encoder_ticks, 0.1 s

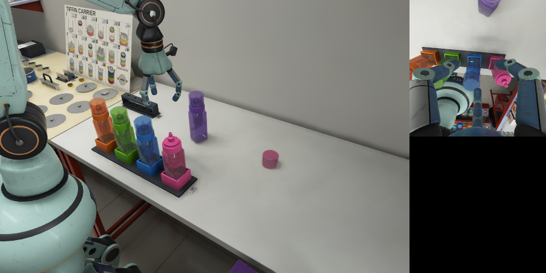R joints 18 -4 117 4 60 86, 336 -102 250, 0 2 -100, -26 -96 -1, 75, tips 0 -46 147, 39 23 147, -40 23 147. Torso joints 276. Base. Camera -105 -773 671, 55 59 -59, 71 -70 -5
2253,2001,3379,2090,2733,3023,75,0,-46,147,39,23,147,-40,23,147,276,0,0,2048

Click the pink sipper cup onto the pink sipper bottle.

2300,2084,3309,2093,2717,2974,76,0,-46,147,39,23,146,-39,22,147,276,0,0,2048
